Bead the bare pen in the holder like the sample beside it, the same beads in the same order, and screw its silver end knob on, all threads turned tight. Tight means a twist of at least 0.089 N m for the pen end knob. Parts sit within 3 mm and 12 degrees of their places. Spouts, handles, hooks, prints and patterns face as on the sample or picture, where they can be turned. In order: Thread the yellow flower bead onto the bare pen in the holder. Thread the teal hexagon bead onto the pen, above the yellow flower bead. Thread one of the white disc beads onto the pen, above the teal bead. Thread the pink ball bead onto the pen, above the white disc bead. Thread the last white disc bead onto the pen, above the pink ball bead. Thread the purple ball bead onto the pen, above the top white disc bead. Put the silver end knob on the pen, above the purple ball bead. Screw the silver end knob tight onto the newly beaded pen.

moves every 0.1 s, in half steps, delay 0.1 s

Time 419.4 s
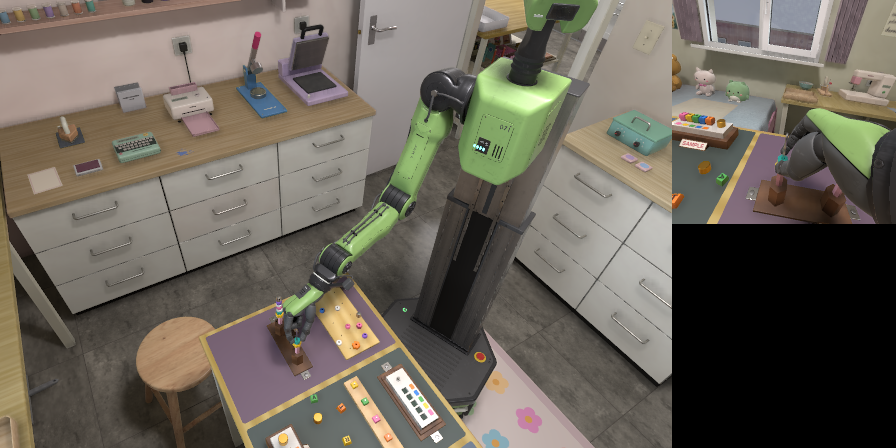C544 R486757409501587451408481464007t514535625i515571626m507544568r490542561e554718498

Rt501462498i500531497m500500505r500499505
Rt502473496
Rt501484496
Rt500492498
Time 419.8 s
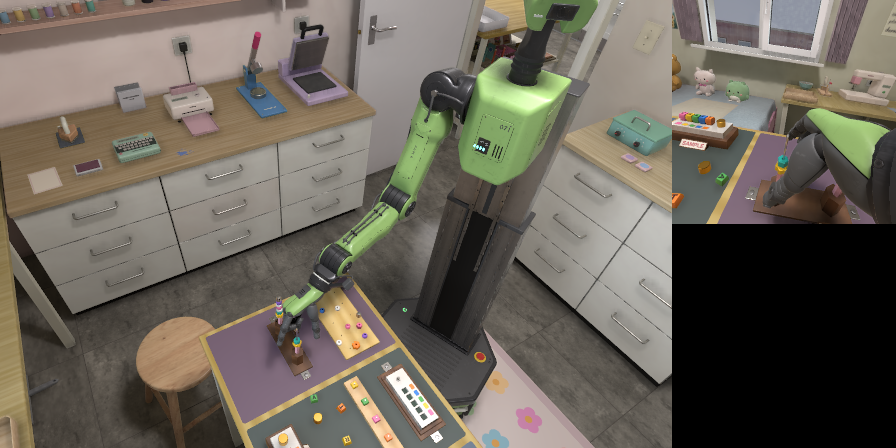C544 R486757409501587451408481464066t515493624i515605624m507544573r490540566e554718498

hold
R509502489t500509501i500490502
R507496493500502500500t500516501i500483499
R508486500t500515499i500484497
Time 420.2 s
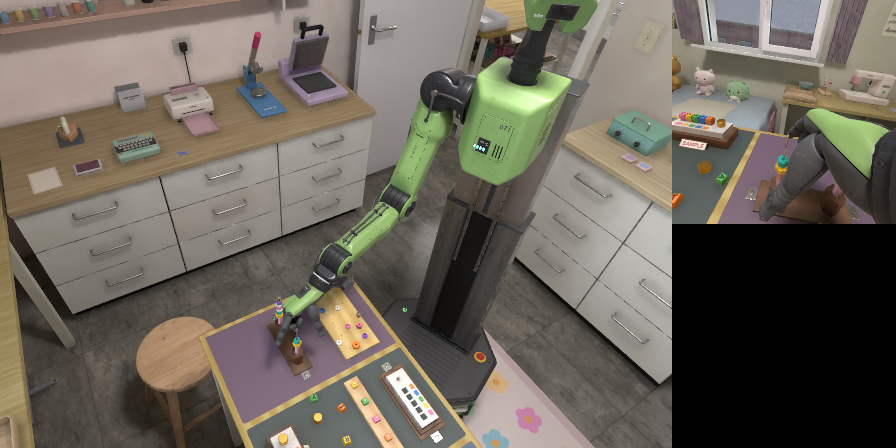C544 R486757409501587451408481465064t515493624i515600625m507544574r490540566e554718498

R509472510503504500500t500511494i500488490
R512464522506504500500t500511487i501488484
R522468537513502499500t500511485i501489487
R534476550520500498500t501511488i502490492
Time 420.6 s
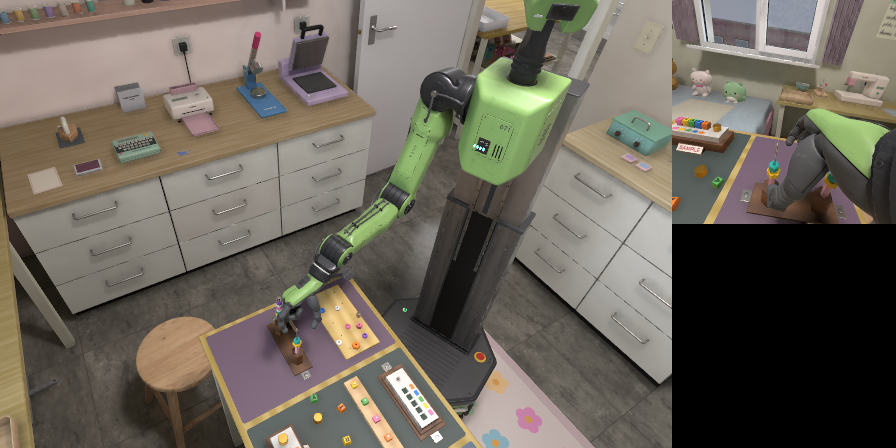C544 R486750415500589454408482466035t516511616i516579612m507544574r490540566e555719504

R541496555523496498500t501512493i501491498
R547516552524494500500t501508497i501495499
R551532548524492500500t500504499i500495500
R552542542521490500500i500496500
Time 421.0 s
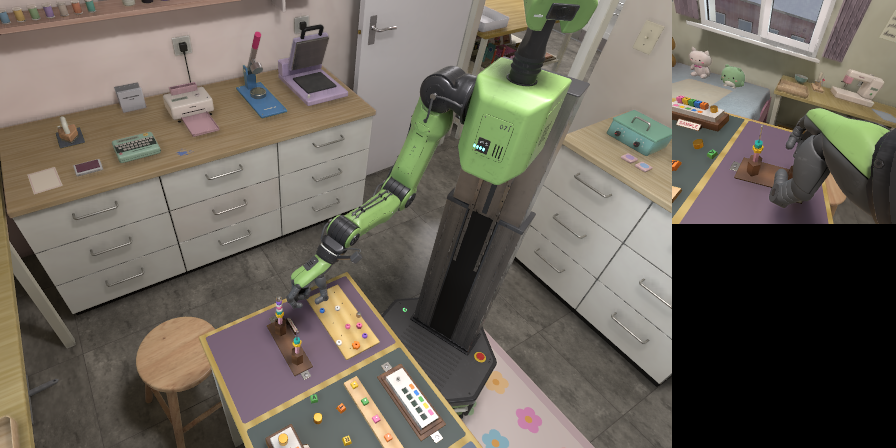C544 R493749430503595469409489460019t517523606i517570607m507544574r490540566e558721514

R550550538518490500500
R549554537518488500500t501502500
R549558534517488501500t501504500
R547562531514488501500t500501500i500499500
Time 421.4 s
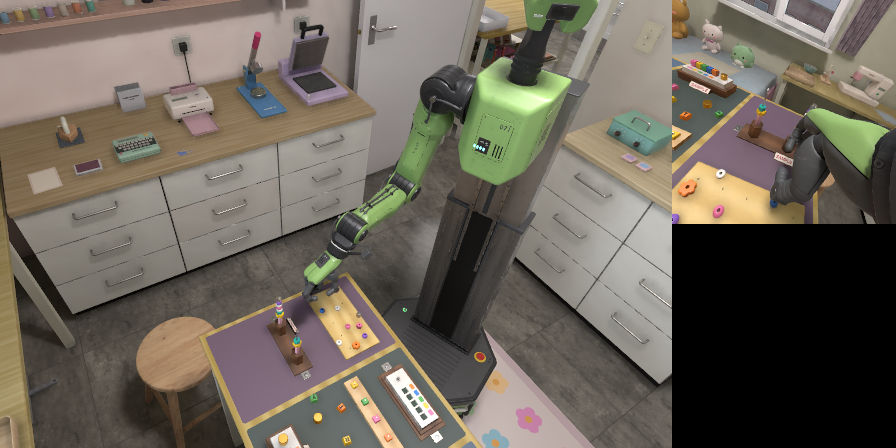C544 R502759442505598483413496451016t517524606i517566608m507544574r490540566e564721522

R544568528511490501500t500502499i500497499m500500498r500500498
R541568525508492500500i500499500m500500501r500500501
R537560518506494500500t500503499i500497499m500500499r500500499
R532550512504496502500t501501501i500502501m500500502r500500501
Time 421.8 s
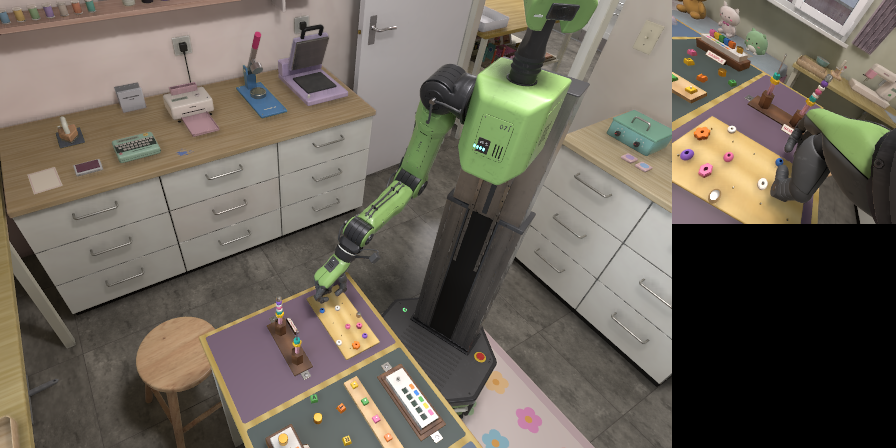C544 R509772451506599490417500445012t517527606i518564607m507544573r490540565e570721528

R525538504501496501500
R520528498t500500501
R514518495
R513510494
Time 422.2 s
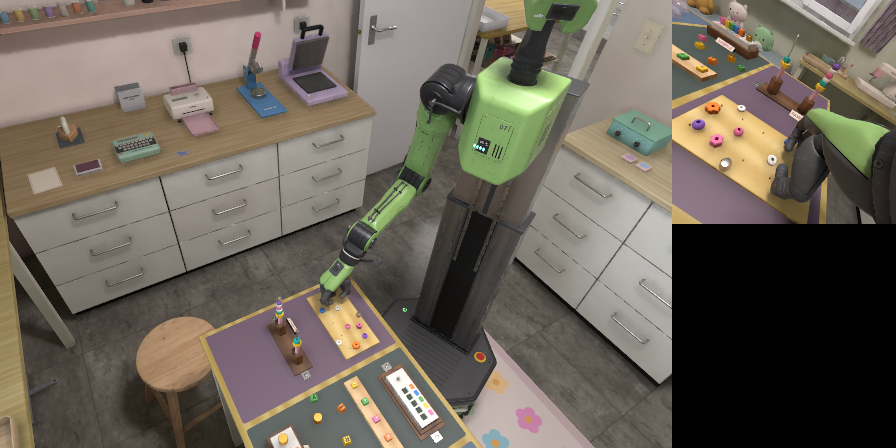C544 R511779454506599491418500442012t518528607i518566608m507544575r490540566e572721530

hold
hold
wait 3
R512510481
R513514472501498501500
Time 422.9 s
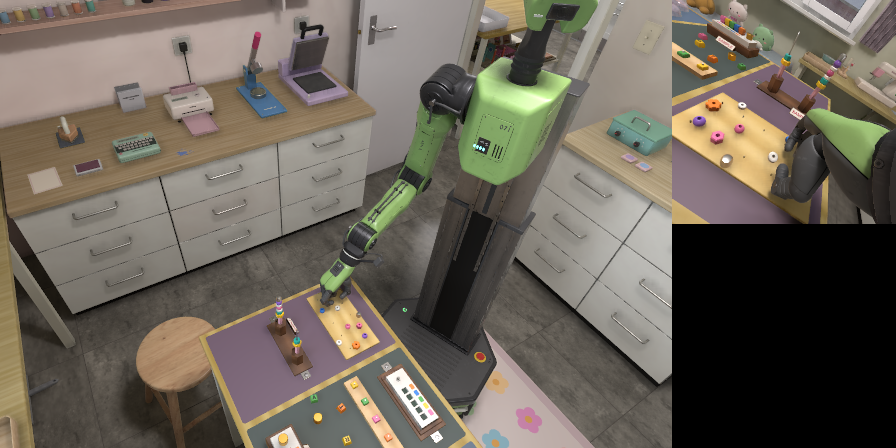C544 R511779454506599491418500442012t517528607i518566608m507544575r490540566e572721529

R513520472501496501500
R511522477
R514522482
R512520486501500501500
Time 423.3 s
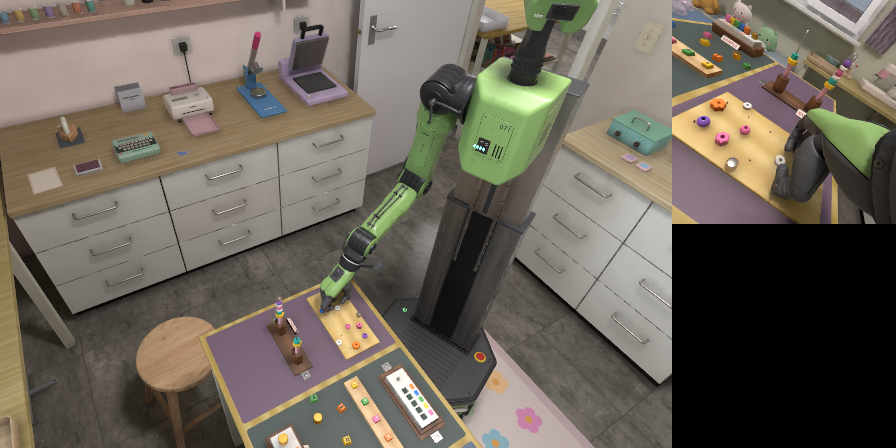C544 R512783451506599491420500441012t517528607i518566608m507544575r490540566e572721526

R511512488501500501500
hold
hold
Rt500505500i500495500
hold
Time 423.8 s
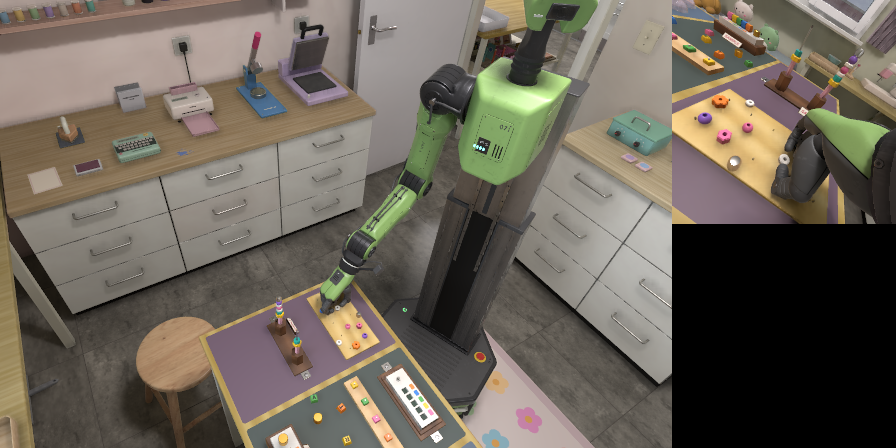C544 R512784451506599491420500440012t517528607i518566608m507544575r490540566e572721525

Ri500495500
Ri501494500
Rt500501500
Rt500497499i500499499
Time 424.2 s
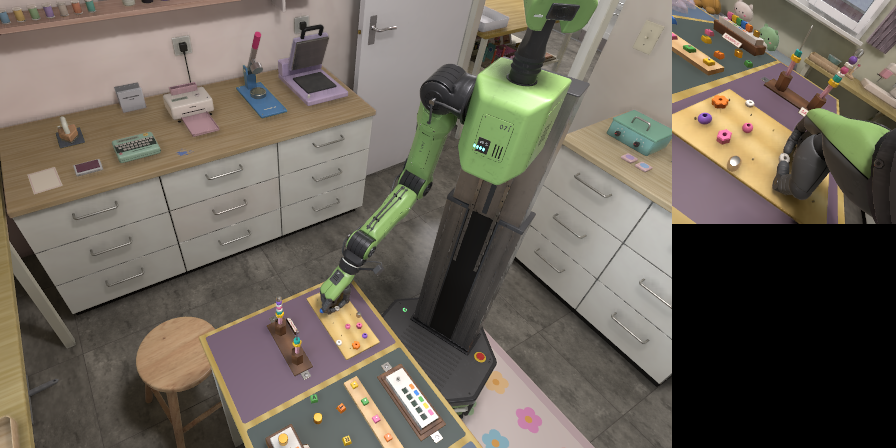C544 R512784451506599491420500440004t517533607i518560609m507544575r490540566e572721525

Rt500501498i500498498m500500498r500500499
Rt501502498m500500497r500500497
Rt501504499i501496498
Rm500500497r500500497
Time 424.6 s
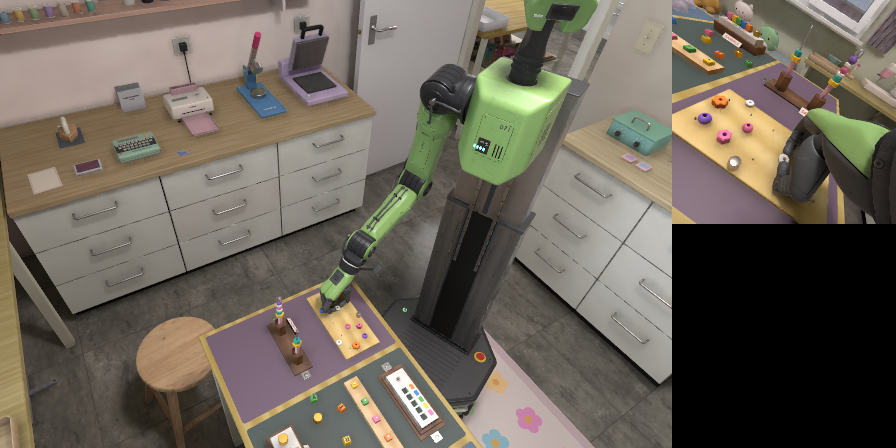C544 R512784451506599491420500440004t518532606i518559608m507544572r490540564e572721525

Ri501495498m500500497r500500497
Rm500500497
Rm500500497r500500497
R510502491
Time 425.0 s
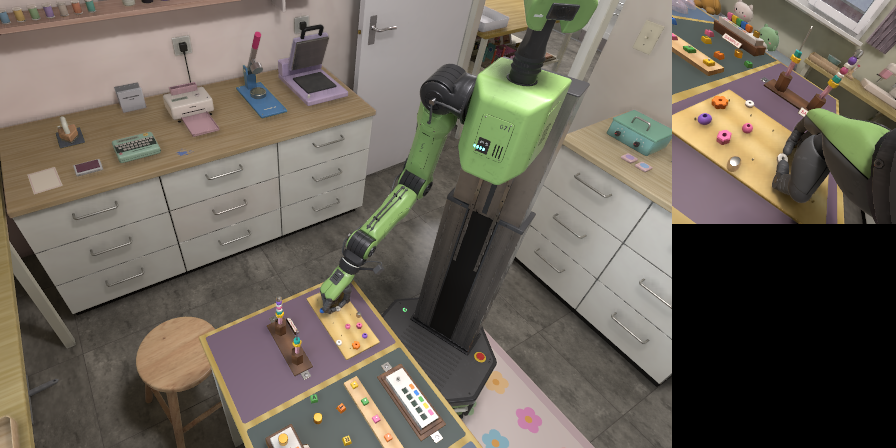C544 R512784451506599491420500440004t518533606i519559608m507544569r490540561e572721525

R510490491m500500497r500501498
R509470486t499501499i500497499
R507448481500502500500m500500499r500501500
R499432472500504500500m500500501
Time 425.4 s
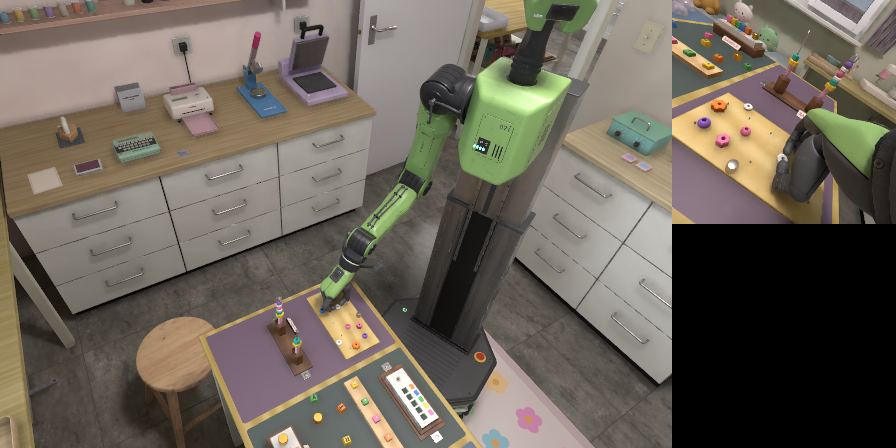C544 R511779450506599492420500440004t518533607i518558608m507544566r490541558e571721526

R491420460501504501500r500500501
R483418448m500500502r500500501
R475424439501504501500
R470432430
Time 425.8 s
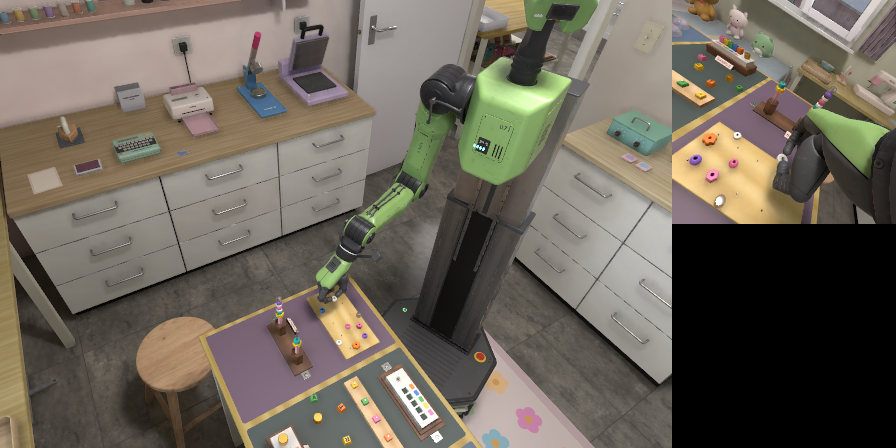C544 R506761444506599491418500442004t518533606i518558608m507544567r490541559e565721518

R464440422
R462452416
R458462411503498500500
R461474414
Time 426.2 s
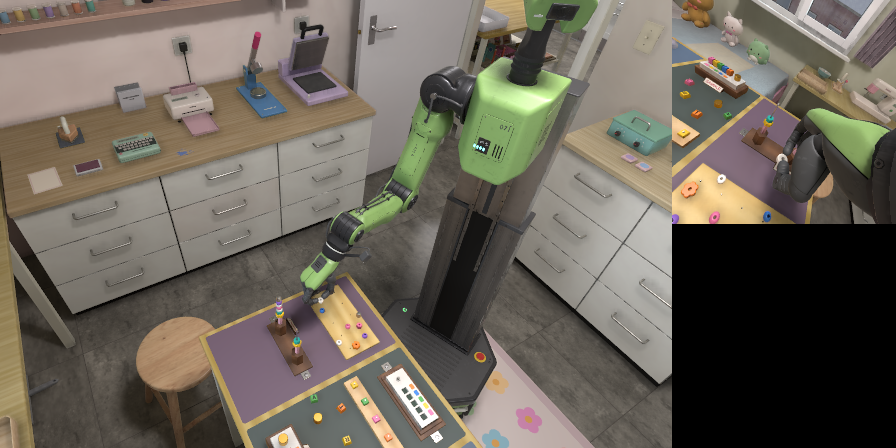C544 R495748429506599491418500443004t518533606i518558608m507544568r490542560e553718501

R466486423
R476496438499498501500
R487502453
R496504466
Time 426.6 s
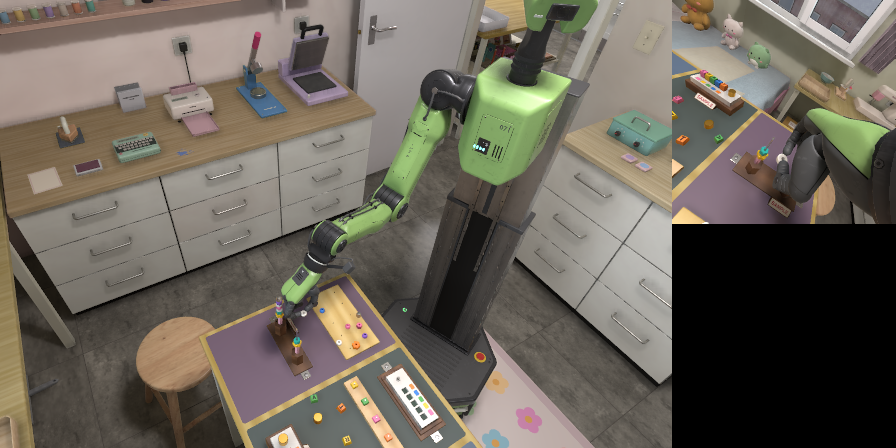C544 R486744417506599492419500441004t518533606i518558608m507544568r490542560e546714490

R503504476r500500501
R508504482
hold
hold
